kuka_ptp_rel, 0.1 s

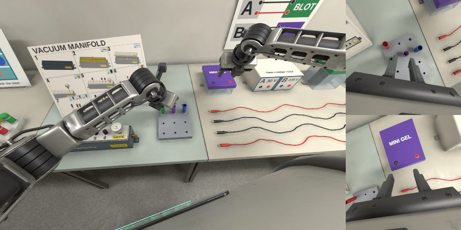R joints 73 71 -85 105 -122 67 61, 498 -387 165, 43 -16 -89, -35 -94 0, 50. L joints 52 4 -70 88 -142 74 25, 462 -118 117, 34 -38 -86, -75 -67 0, 29. Torso joints 474. Base. Head -18 54. Camera 110 -22 538, 56 -18 -81, -31 -95 0

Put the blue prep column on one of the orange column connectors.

L: PTP_REL {A1 0.62, A2 -3.78, A3 -0.68, A4 -5.51, A5 1.04, A6 -1.96, A7 -2.61}
